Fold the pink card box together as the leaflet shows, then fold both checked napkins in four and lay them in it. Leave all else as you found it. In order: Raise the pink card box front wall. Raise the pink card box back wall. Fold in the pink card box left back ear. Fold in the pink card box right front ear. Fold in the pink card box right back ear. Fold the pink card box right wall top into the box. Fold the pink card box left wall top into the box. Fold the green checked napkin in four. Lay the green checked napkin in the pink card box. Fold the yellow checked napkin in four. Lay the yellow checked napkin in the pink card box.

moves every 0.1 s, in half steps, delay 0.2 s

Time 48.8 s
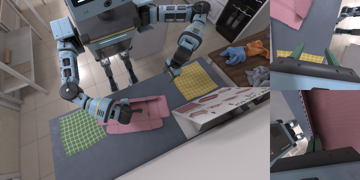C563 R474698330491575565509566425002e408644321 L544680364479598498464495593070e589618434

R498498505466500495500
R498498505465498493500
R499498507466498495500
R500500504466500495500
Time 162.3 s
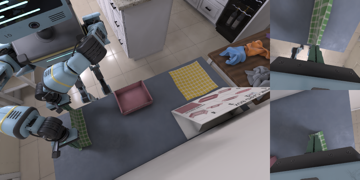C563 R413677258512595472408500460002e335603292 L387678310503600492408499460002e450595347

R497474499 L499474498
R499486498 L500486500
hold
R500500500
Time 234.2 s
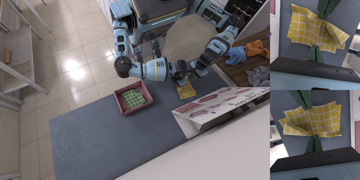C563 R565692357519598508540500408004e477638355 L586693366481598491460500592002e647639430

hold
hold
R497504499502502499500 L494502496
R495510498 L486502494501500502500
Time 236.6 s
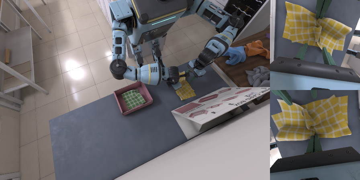C563 R561701356527595512540500408001e470644356 L585695369479597491460500592050e648641431

hold
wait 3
L499498498
hold
hold
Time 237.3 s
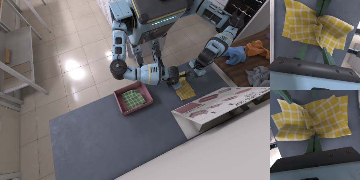C563 R561702356527595512540500408001e470644356 L586696369481598491460500592050e648641431

hold
L516510505507500487490
L529520508512500474500
L526528507513500471500
L513530505512500474500
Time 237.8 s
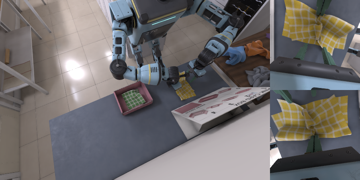C563 R561702356527596512540500408001e470644356 L587696370485599493460500592044e647640430

L497522499507500483500
L483512493
L476506492500500500500
L475504490
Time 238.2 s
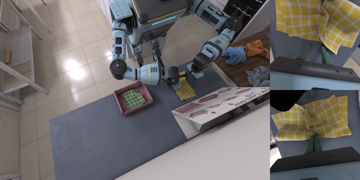C563 R561702356527595512540500408001e470644356 L590702370502600501460500592040e642639425

L485506492
L494508496
hold
hold
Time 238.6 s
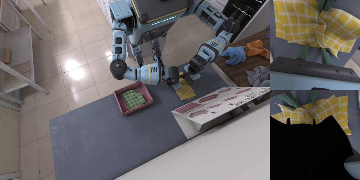C563 R561702356527595512540500408001e470644356 L585703368503600501460500592040e638641422

L500504500
hold
L497500499496500509500e512498510
L495496498491500518500
R500502500 L491494496489500523500
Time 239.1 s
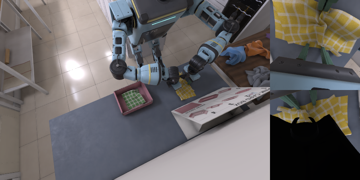C563 R561702356527596512540500408001e470644356 L585703368502600501460500592040e638641422

L487496495490500525500
L489500496493500517500
L495508498
hold
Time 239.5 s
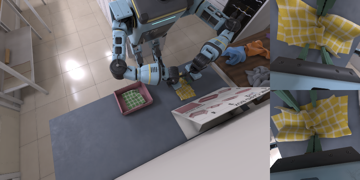C563 R561702356527596512540500408001e470644356 L583702368487599494460500592040e643643427

hold
hold
hold
L500502500500500500490
L500502500500500500490
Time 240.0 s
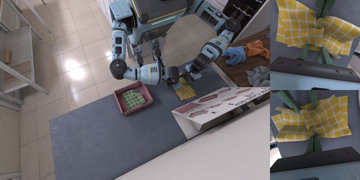C563 R561702356527596512540500408001e470644356 L582703367484598493460500592040e643644428

hold
L500502500500500500503
L500502500500500500495
L502502499500500500490
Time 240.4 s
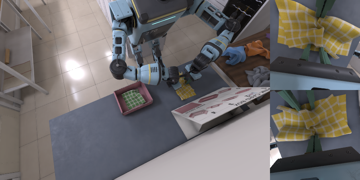C563 R561702356527596512540500408001e470644356 L582703367484598493460500592030e643644428

L502502499500500500490
L500502500500500500490
hold
hold
L499502498500500500495
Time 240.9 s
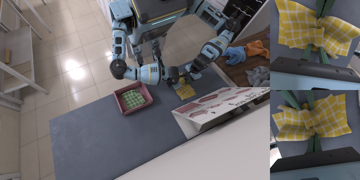C563 R561702356527596512540500408001e470644356 L582703367484598493460500592023e644644428

hold
hold
hold
L500502500500500500492
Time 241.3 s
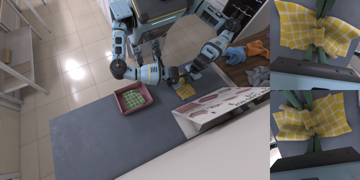C563 R561702356527596512540500408001e470644356 L582703367484598493460500592018e643644428

hold
L502504499500500500503
hold
hold
